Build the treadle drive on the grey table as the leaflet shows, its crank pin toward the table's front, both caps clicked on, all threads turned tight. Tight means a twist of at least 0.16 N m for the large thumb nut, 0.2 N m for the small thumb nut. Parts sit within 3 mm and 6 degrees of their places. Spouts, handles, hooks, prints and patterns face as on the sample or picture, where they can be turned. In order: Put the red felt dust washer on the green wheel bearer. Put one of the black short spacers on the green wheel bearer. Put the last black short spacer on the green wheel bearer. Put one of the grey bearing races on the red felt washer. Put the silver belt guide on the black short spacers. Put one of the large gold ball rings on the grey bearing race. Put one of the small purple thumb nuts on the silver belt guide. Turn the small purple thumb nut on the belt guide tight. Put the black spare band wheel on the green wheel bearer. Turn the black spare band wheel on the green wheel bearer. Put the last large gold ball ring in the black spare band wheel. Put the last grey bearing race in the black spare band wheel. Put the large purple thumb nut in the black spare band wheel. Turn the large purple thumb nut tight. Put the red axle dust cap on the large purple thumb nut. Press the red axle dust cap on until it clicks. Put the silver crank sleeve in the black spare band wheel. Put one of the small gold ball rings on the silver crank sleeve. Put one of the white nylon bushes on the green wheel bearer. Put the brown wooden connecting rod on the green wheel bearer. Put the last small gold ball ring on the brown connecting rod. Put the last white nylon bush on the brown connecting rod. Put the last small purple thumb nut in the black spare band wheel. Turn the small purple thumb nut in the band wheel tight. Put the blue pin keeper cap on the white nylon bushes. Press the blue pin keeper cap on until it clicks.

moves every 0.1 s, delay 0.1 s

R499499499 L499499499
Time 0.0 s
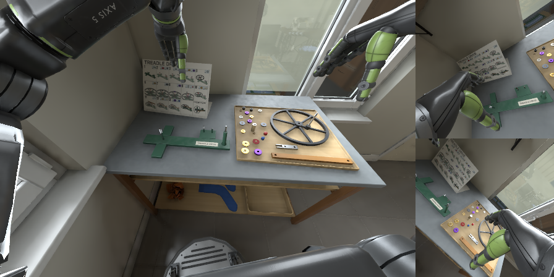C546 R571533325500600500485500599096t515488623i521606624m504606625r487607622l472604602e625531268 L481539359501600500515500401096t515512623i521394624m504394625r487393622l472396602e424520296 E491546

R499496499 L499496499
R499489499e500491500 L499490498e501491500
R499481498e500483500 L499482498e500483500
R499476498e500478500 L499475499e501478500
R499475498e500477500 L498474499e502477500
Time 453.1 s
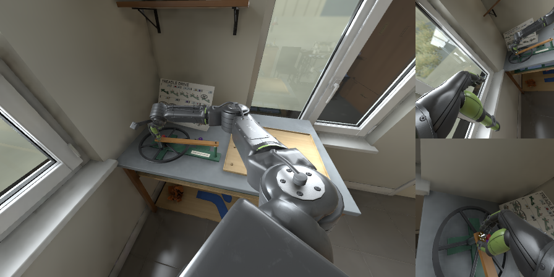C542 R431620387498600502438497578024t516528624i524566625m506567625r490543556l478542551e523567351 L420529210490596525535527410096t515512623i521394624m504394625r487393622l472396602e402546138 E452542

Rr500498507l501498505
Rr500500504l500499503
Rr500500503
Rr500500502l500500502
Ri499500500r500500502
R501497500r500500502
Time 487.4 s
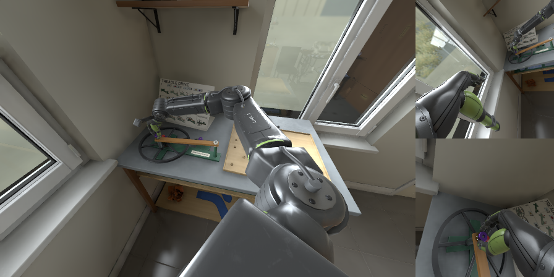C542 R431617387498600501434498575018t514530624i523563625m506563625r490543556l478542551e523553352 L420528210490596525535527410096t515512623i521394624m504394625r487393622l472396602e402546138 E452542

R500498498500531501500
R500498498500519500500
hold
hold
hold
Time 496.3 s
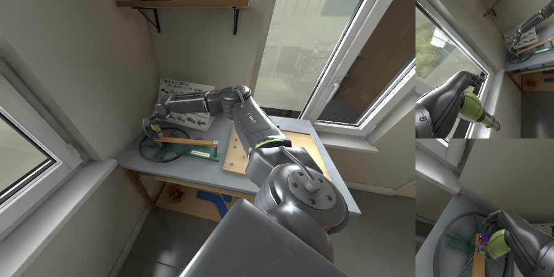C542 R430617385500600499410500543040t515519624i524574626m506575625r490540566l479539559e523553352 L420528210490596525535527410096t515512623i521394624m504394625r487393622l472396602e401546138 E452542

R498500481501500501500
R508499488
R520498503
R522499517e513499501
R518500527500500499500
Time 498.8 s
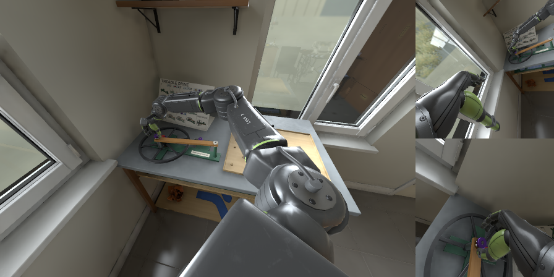C542 R426618384500600500410500543042t513517624i523574626m506574625r490540566l479539559e519551351 L420528210490596525535527410096t515512623i521394624m504394625r487393622l472396602e402546138 E452542

R522499486t502503500
R525500502t500501500
R523500518
R518500528
R511502532m498494499
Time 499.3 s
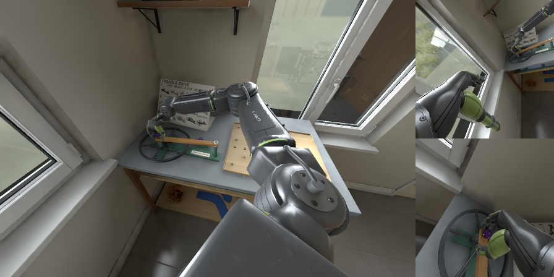C542 R436617387499600500409499542045t515520624i524577626m507581626r490540566l479539559e529551353 L420528210490596525535527410096t515512623i521394624m504394625r487393622l472396602e402546139 E452542

R500502528m499491498
R485500514i499495499m500498499
R473498499
R474499484m500501501e479495495
R482499473
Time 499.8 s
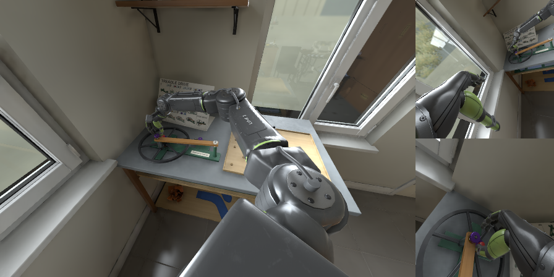C542 R428618391500600500410500543041t512518624i523574625m506574625r490540566l479539559e517553351 L420528210490596525535527410096t515512623i521394624m504394625r487393622l472396602e401546138 E452542

R497498468
R511497470t506506500
R522499486t502502500
R525500502
R523500518i500501500
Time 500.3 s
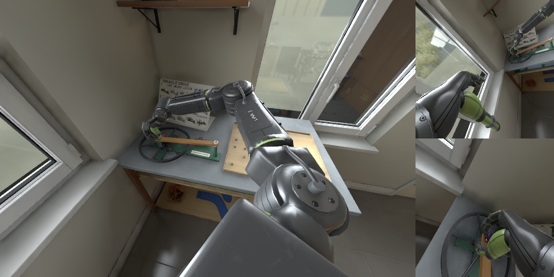C542 R433618381499600501410499543040t515520624i523574625m507576626r490540566l479539559e527549352 L420528210490596525535527410096t515512623i521394624m504394625r487393622l472396602e401546139 E452542

R518500528
R511502532m498494498
R500502527m499491498e484506499
R485500515i499494500m500498499e474503497
R472498500i500498500
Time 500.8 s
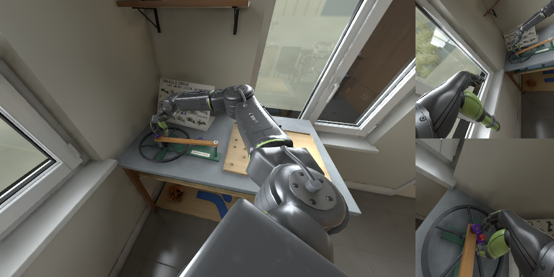C542 R435618393500600500410500543040t515519624i523575625m506573625r490540566l479539559e525552352 L420528210490596525535527410096t515512623i521394624m504394625r487393622l472396602e401546138 E452542

R474499484m500501500
R483498473i500501500
R498498468
R511498470t506506500
R522499486t502502500e522490503
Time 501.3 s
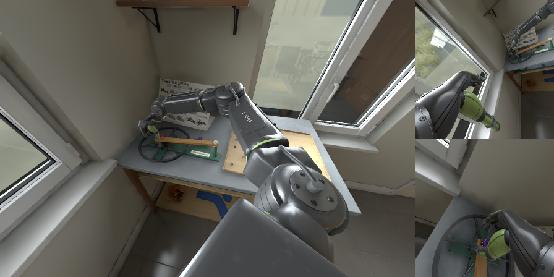C542 R427618382500600501410500543041t515518625i523574625m506574625r490540566l479539559e519550351 L420528210490596525535527410096t515512623i521394624m504394625r487393622l472396602e401545139 E452542

R524499502t500501500
R522499518t499500500
R519501528
R511502532
R500502528m499492499
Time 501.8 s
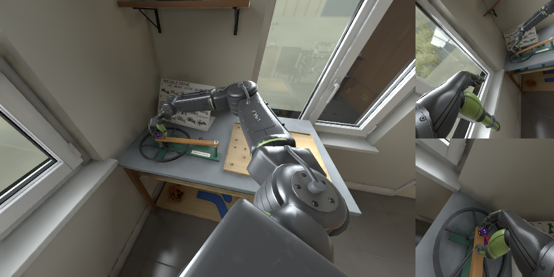C542 R437618390499600500409499542043t515520624i524579626m506576625r490540566l479539559e527551352 L420528210490596525535527410096t515512623i521394624m504394625r487393622l472396602e402546139 E452542

R485501515i499494500m500498500
R473499499i500498500
R474498484m500501500e479496496
R483498475i500501500e491490498
R500498479
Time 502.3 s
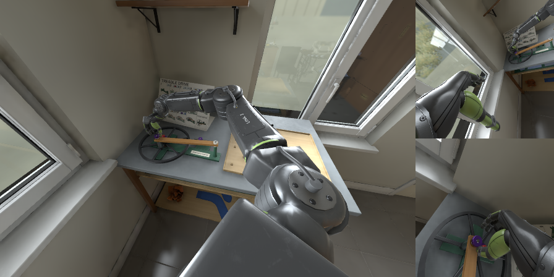C542 R427619390500600500410500543043t509516624i524574625m506574625r490540566l479539559e517552351 L420528210490596525535527410096t515512623i521394624m504394625r487393622l472396602e401545138 E452542

R513498487t509506500
R516499500
R510500505t501501500
R505500504
hold
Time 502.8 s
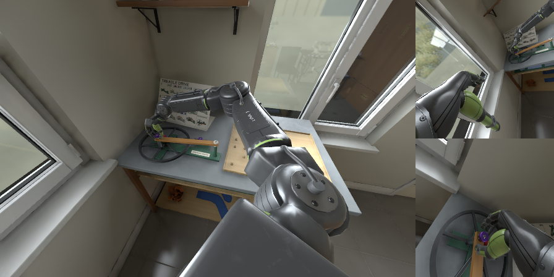C542 R431618387500600500410500543040t516520624i523574626m506574625r490540566l479539559e522550352 L420528210490596525535527410096t515512623i521394624m504394625r487393622l472396602e401545139 E452542

R501499500
hold
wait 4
Rt499505500i500495500m500495500
hold
Rt500505500i500495500
